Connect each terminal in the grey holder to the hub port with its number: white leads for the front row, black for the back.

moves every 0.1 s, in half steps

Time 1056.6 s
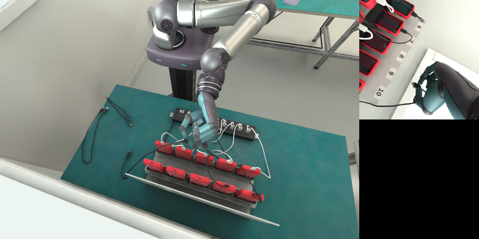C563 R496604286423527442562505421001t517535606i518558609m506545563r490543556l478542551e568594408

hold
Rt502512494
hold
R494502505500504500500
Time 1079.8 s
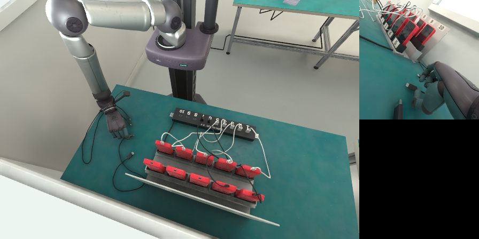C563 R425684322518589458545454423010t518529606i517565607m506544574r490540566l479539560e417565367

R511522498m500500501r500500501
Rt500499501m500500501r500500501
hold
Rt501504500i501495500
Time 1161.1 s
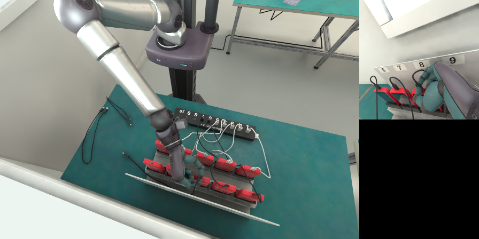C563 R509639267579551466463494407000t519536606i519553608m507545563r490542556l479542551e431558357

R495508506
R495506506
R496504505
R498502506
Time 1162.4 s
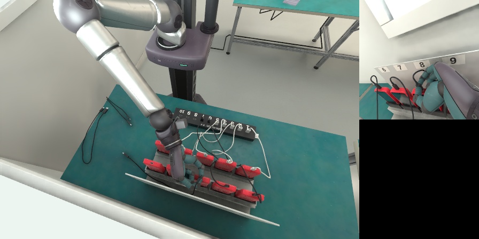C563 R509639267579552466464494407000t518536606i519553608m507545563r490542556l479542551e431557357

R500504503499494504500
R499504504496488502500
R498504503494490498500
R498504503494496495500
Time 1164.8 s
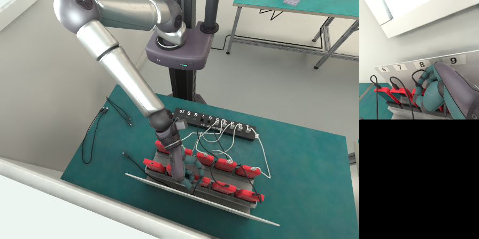C563 R509639267579552468464496407000t519536606i519553608m507545563r490543556l479542551e431558357

R499506502522488501500t502519488i504482487
R500506503512478511500
R500506503498480516500
R501506506488492516500
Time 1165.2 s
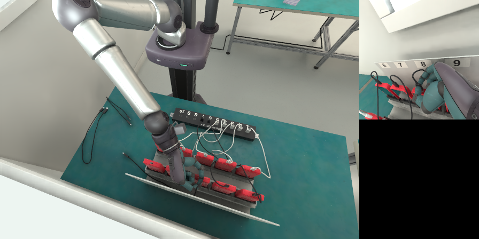C563 R509639267579557477472500404000t519536606i519553608m507545563r490543556l478542551e430558358

R501506508484506511500
R501506508484516505500
R501506508486522499500
R498506509485524497500
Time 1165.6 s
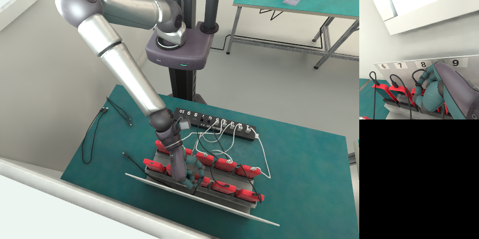C563 R509639267575557467466491406000t519536606i519553608m507545563r490543556l478542551e435554357

R498508509486526492500e533498479
R496508509486524485500e515516479
R496510509490510480500
R497510508495494476500
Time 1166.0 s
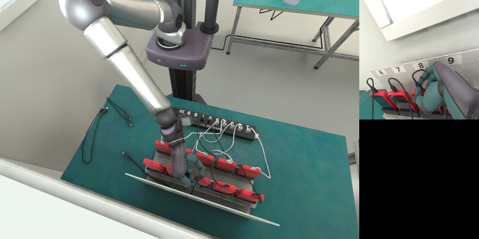C563 R509639266575550457457487411000t519536606i519553608m507545563r490543556l479542551e438554354

R497510508501482478500
R496512505507478480500
R495512504509476484500
R494512501509476487500
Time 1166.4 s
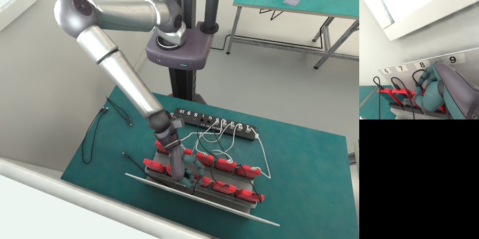C563 R509639267583546467467492406000t519536606i519553608m507545563r490543556l479542551e429561356

R494512501514480491500
R494512501519486494500
R500514503522502501500
R500512503520516507500
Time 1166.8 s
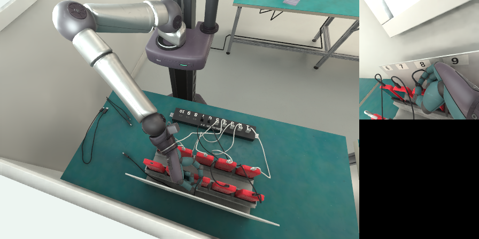C563 R509639267584548476472501404000t519536606i519553608m507545563r490543556l479542551e424565359

R501510506506520509500
R498510509491518508500
R497508508486510505500
hold
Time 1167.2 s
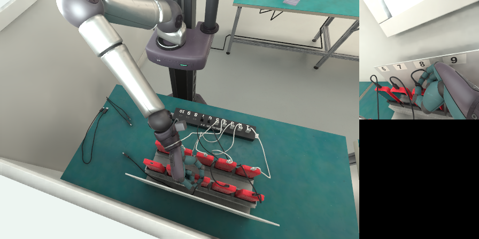C563 R509639267579552469465497406000t519536606i519553608m507545563r490543556l479542551e436553356

hold
hold
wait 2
R496506505499502502500
R496504505499502504500
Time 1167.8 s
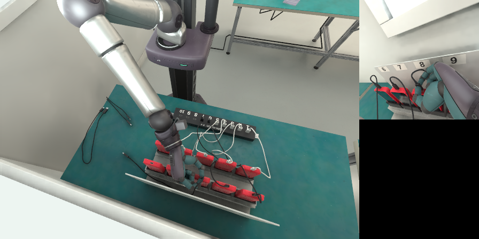C563 R509639267579552467465495407000t519536606i519553608m507545563r490543556l479542551e437553356

R498504506502502511500
R498504506504502518500
R498504506506502522500
R498504506508500523500
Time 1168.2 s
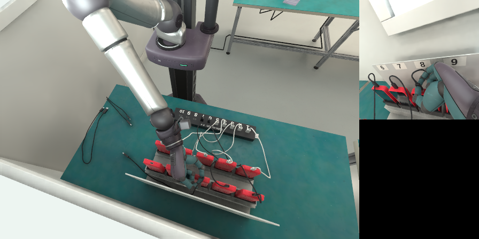C563 R509639267574558467464494407000t519536606i519553608m507545563r490543556l478542551e443548356

R496504505508500523500
R496504505508502526500
R498504503508502526500
R499504504508502526500
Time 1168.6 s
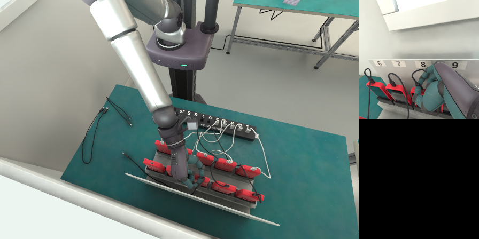C563 R509640267566568470465493407000t520536606i519553608m507545563r490543556l478542551e452541357

R498504503508502523500
R496502505506502522500
hold
R496502505501500506500
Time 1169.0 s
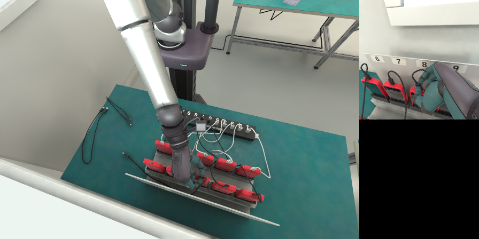C563 R508640267558577472465492407000t519536606i519553608m507545563r490543556l478542551e462536358

hold
hold
hold
hold
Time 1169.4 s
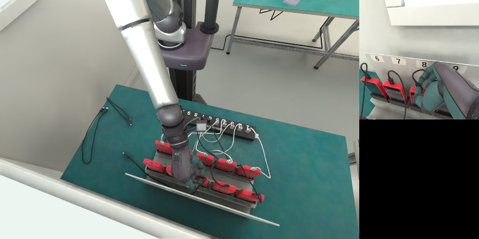C563 R508640267558577472465491407000t519536606i519553608m507545563r490543556l478542551e462536358

R498502503500502497500
hold
R498500503501500496500
R498500503500500497500
hold
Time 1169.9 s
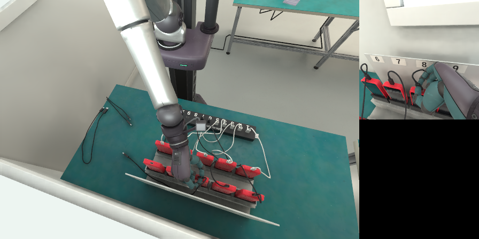C563 R508640267559576471465492407000t519536606i519553608m507545563r490543556l478542551e461536358

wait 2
Rt501518489i504483488
Rt500514492i503487491
Rt499512494i502489493
Rt499510495i502490494
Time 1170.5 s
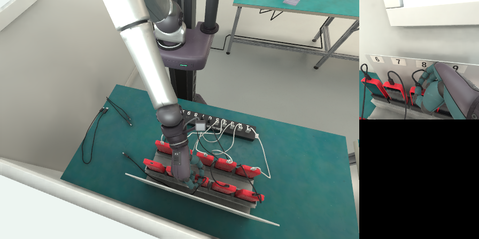C563 R508640267559575471465492407000t519536606i519553608m507545563r490543556l478542551e461536358

Rt499508496i501492495
hold
Rt500507497i502493496
Rt500506497
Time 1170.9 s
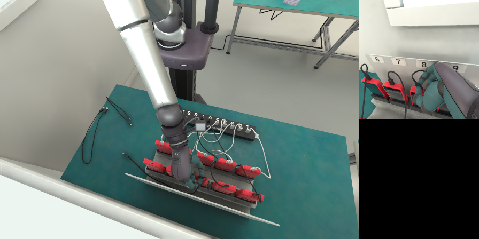C563 R508640267559575471465492407000t519536607i519553608m507545563r490543556l478542551e461536358

Ri501494497
hold
Rt500505498
Rt500505498i501495497
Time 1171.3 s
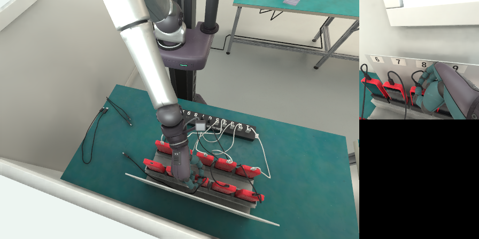C563 R508640267559575471465492407000t518536607i519553609m507545563r490543556l478542551e461536358

hold
Rm500500501
R496502505
hold
R494502505r500500501
R494502505
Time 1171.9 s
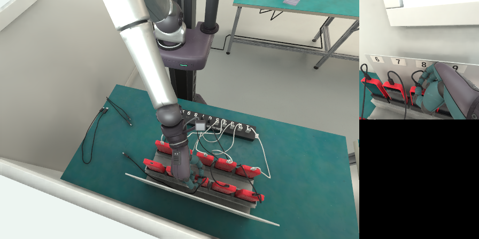C563 R508640267559575471465492407000t519536607i519553608m507545564r490543557l478542551e461536358

R491502506
hold
R491502506
hold
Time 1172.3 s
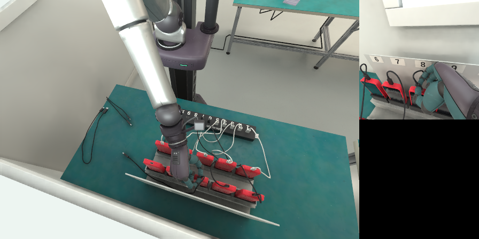C563 R507640267559575471465492407000t519536607i519553608m507545564r490543557l478542551e460536358

R494502505
hold
hold
hold
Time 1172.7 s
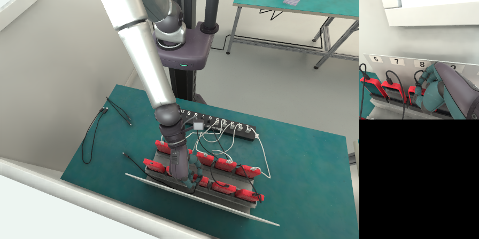C563 R507640267559575471465492407000t519536607i519553608m507545564r490543557l478542551e459536358

R495502504
hold
R494502505
R494502505
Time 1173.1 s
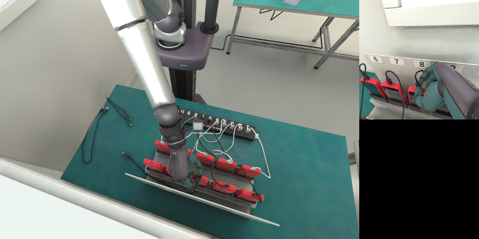C563 R507640267559575471465492407000t519536607i519553608m507545564r490543557l478542551e459536358

R494502505
hold
R495502504
hold
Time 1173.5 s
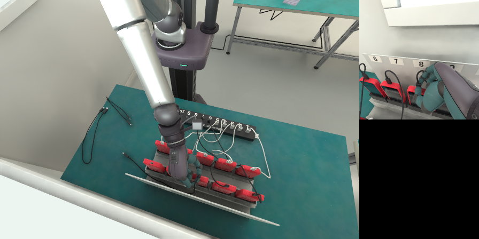C563 R506640268559575471465492407000t519536607i519553608m507545564r490543557l478542551e459537359

hold
Rt500509496i502492495m500499502r500499501l501499501
Rt500514493i502487492
Rt501516490i502485489m499500500r499500500
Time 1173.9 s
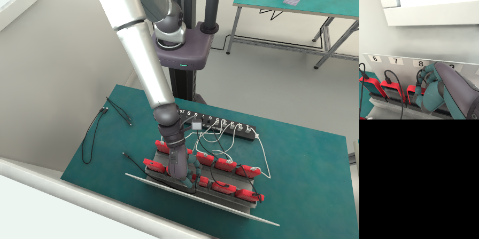C563 R506640268559575471465492407000t519537606i522553608m507544565r490542558l479541552e458537359

R499500502m500501498r499501498l500500499
R499502502l500501499
R500504500502500501500
R502504501
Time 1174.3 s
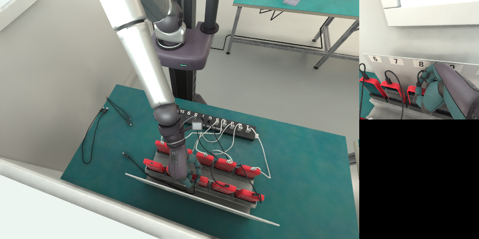C563 R506640268559575471465492407000t518536606i519553608m507545563r490543556l478542551e459537359

R503504502
R503504502500500503500
R504504501
R504504501
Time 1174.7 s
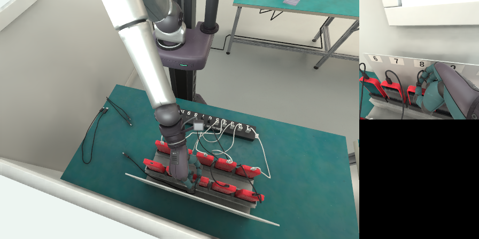C563 R507640267558576471465492407000t518536606i519553608m507545563r490543556l478542551e460536358

R503506502
R500506503502500501500
hold
hold
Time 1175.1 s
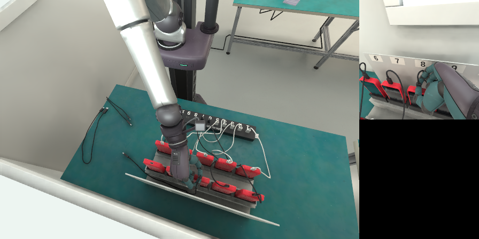C563 R507640267558577472465492407000t518536606i519553608m507545563r490543556l478542551e461536358

hold
R502506504500506503500t502518489i504483488
R502506504499510504500t502519488i504482487
R501508506498506503500m500500499
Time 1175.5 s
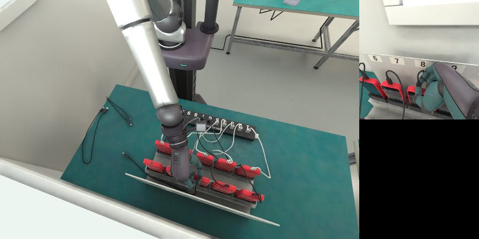C563 R508640267556577471463491407000t518536606i519553608m507545563r490543556l478542551e464535358

R499508504497496500500
R496508505500488497500
R496508505501484496500t502520488
R496508505502492494500
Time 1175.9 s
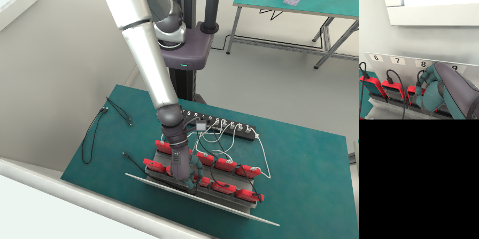C563 R508640267557577471466490406000t519536606i519553608m507545562r490543556l478542551e461536358

R496508505502502494500
R499510504504512495500
R499510504504516498500
R500510503506508502500
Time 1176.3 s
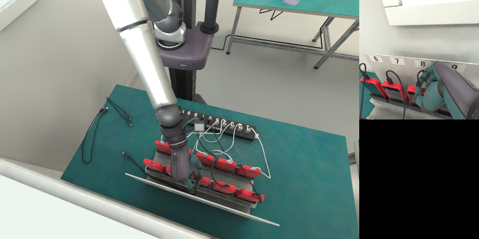C563 R508640267558576471464492407000t519536606i519553608m507545562r490543556l478542551e461537358

R499510504505498504500
R499510504502494504500
R499510504499494502500
hold
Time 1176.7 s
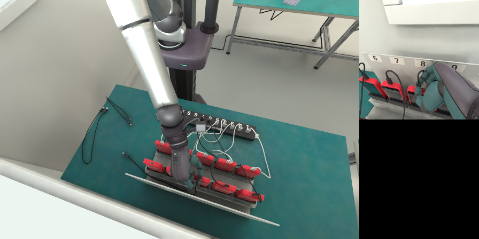C563 R507640267557577472464492407000t519536606i519553608m507545562r490543556l478542551e462536358

hold
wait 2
R499506504
R499502504
R499500504
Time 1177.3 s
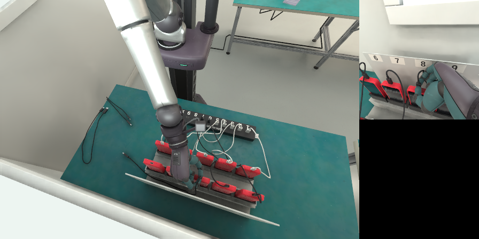C563 R507640267558577472465492407000t519536606i519553608m507545562r490543556l478542551e461536358

R499498504
R499496504
hold
hold
Rt501520487i504481486
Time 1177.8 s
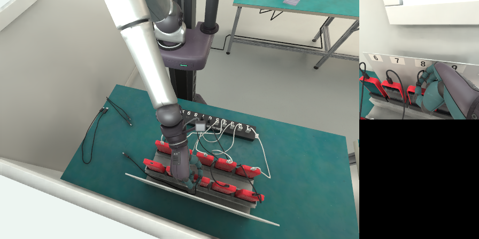C563 R507640267558577472465492407000t519537607i519554609m507545562r490543556l478542551e461536358

hold
hold
R498502503500498500500
R499504502500496500500
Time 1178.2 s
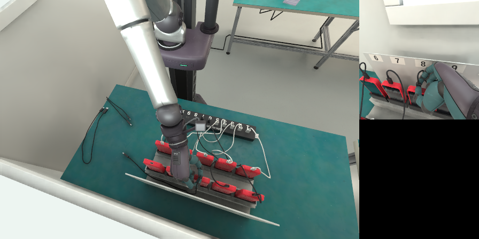C563 R508640267558577472465492407000t518537607i519554609m507545562r490543556l478542551e461536358

R498506503
hold
hold
hold
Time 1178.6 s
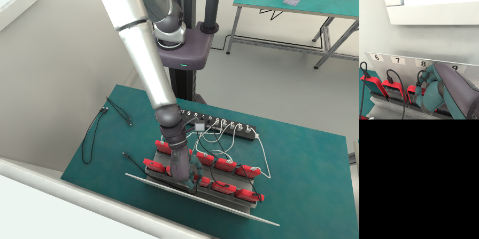C563 R508640267558577473467492406000t519537607i519554609m507545562r490543556l478542551e460537358

R499508502506500499500
R499510502508498499500
R499510502509494502500
R499510502506488505500
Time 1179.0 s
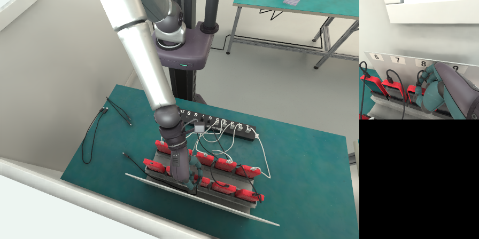C563 R508640267558577476468495405000t519537607i519554609m507545562r490543556l478542551e459537358

R500510503501490508500
R501510506497494508500
R501510506491504506500
R500510507489512502500
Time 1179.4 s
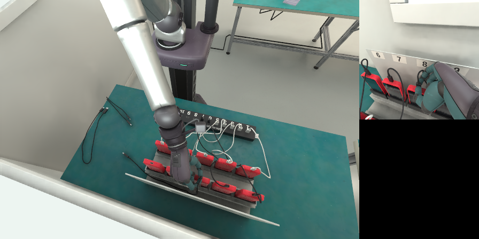C563 R508640267556579475470492405000t519537606i519554609m507545562r490543556l478542551e459537358

R500512507488516499500e550494492
R500512507489514494500e534500490
R498512506494506491500
R496512505500498490500
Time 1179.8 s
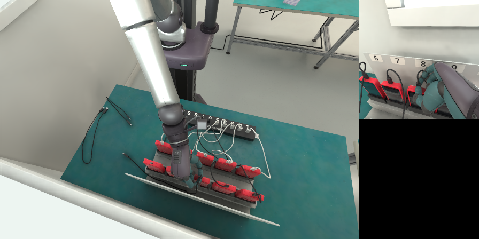C563 R508640267557576468464487407000t519537606i519554609m507545562r490543556l478542551e465536357

R498512503506488489500
R496512502509484492500
R496512502512484494500
R498512503511490498500
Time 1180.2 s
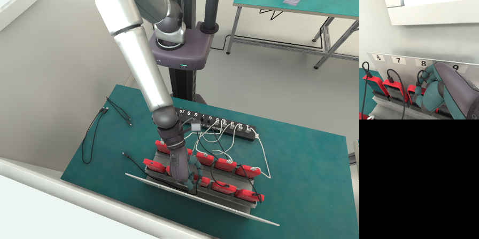C563 R508641267562574475470492405000t519537606i519554609m507545562r490543556l478542551e456539357

R500512503508500503500
R502512504501508508500
R501512506
R501510506498506506500
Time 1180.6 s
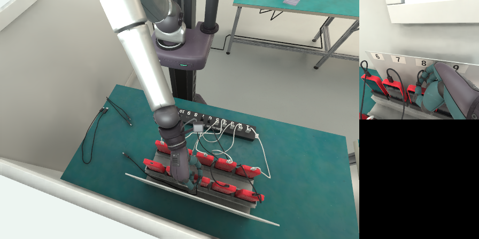C563 R508641267559577474468493405000t519537606i519554609m507545562r490543556l478542551e459538357

hold
hold
R499506504
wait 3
R499508504
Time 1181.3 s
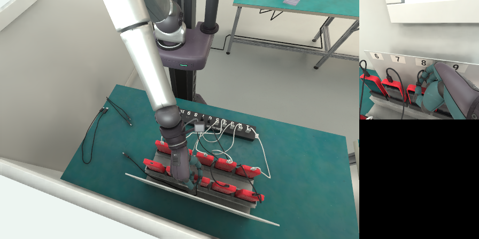C563 R508641267558577473468492406000t519537606i519554609m507545562r490543556l478542551e461537357

hold
hold
R499510504
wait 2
R499506504
R499502504
R499498504
R498496503
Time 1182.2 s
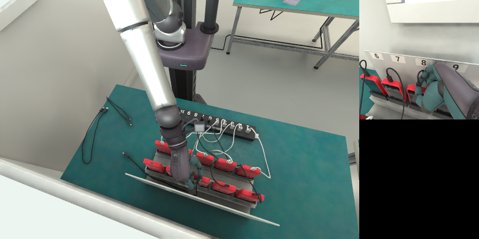C563 R508641267558577474468492406000t519537607i519554609m507545562r490543556l478542551e461537357

hold
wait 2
R500498503
R500500503
hold
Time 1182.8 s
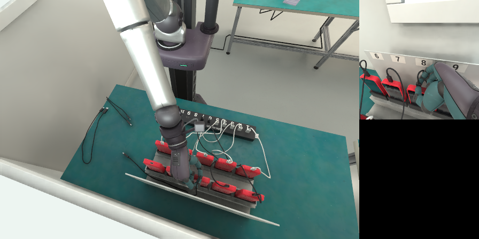C563 R508641267558577474468492406000t519537607i519554609m507545562r490543556l478542551e461537358

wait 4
Rl499500500
Rt501514491i503487490m500499503r500499501l500499501
Rt499504497i500498496m500498507r500500504l501497503
Rt499496501i499507499m499500508r500498505l501498507
R499500502t499495501i499508499m500500505r500498508l501499506
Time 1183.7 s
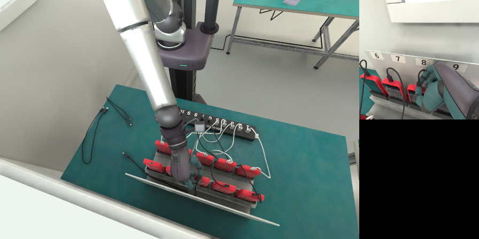C563 R508642267558577474468492406000t518536606i518557607m506544570r490541561l478539556e461537358

Rt499494501i499508500m500500502
Rt500497499i500503500m500500502l500500502
Rt500500499m500500502l500500502
R498498503m500500502l500500502
R487496508m500500502
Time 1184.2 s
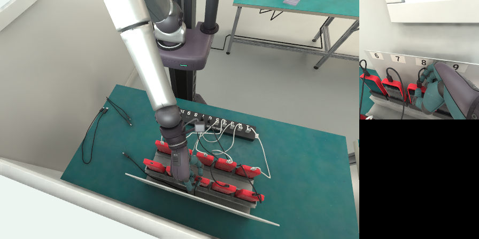C563 R508641267558577474468492406006t518532606i518562607m506544572r490540566l479539559e462537357

R476492512m500500502l501500501
R465488517
R462484522
R459474532
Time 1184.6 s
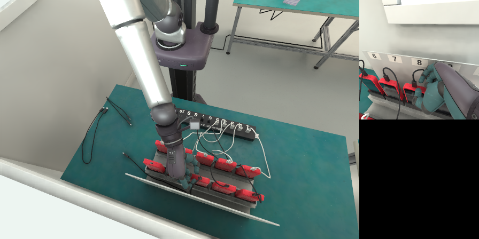C563 R504640269558577473467492406005t518533606i518562607m506544574r490540566l479539560e458536360

R459464542l500500499
R462452554
R472444561
R483440570
